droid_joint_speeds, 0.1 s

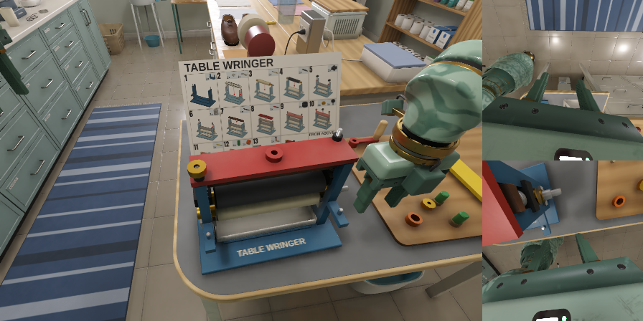R joints 115 48 -101 120 -113 103 20, 433 -193 168, -1 1 -100, 31 -95 -1, 50. L joints 140 64 -117 83 -120 127 -116, 496 463 286, 0 1 -100, 100 5 0, 54. Torso joints 263. Base. Head 7 45. Camera 178 10 500, 70 8 -71, 12 -99 0

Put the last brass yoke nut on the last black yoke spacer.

[-0.07, 0.44, -0.28, -0.30, -0.06, -0.30, -1.50, 0.54, 0.01, 0.00, 0.00, 0.01, 0.00, 0.00, 0.00, 0.51, 0.000, 0.000, 0.000, 0.00, 0.00, 0.00]
